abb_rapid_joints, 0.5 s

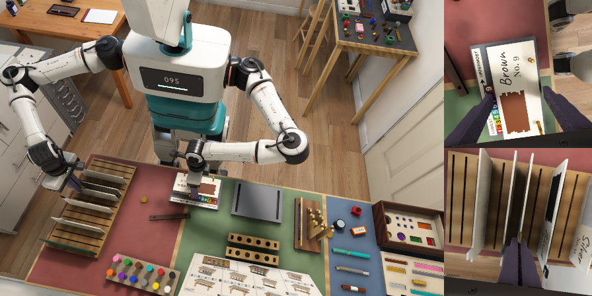R joints 74 64 -84 106 -99 84 -45, 434 -322 76, 0 0 -100, 100 -5 0, 2. L joints 93 33 -115 125 -101 70 3, 324 114 52, 0 0 -100, -100 1 0, 93. Torso joints 386. Base. Camera 743 226 1032, -53 -4 -85, -16 99 5
T_ROB_R: MoveAbsJ [74.0,63.5,-84.0,105.8,-99.0,83.7,-45.0], vmax, fine, tool0;
T_ROB_R: g_MoveTo 2.3;
T_ROB_L: MoveAbsJ [93.4,33.0,-114.8,124.9,-101.4,69.6,3.0], vmax, fine, tool0;
T_ROB_L: g_MoveTo 92.8;
Set_torso [386.2];
Set_base [0.0,0.0,0.0];

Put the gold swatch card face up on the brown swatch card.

T_ROB_R: MoveAbsJ [80.8,64.3,-79.5,107.5,-93.0,93.1,-44.6], vmax, fine, tool0;
T_ROB_R: g_MoveTo 0.3;
T_ROB_L: MoveAbsJ [100.1,34.0,-110.2,128.0,-94.1,72.6,0.9], vmax, fine, tool0;
Set_torso [385.0];
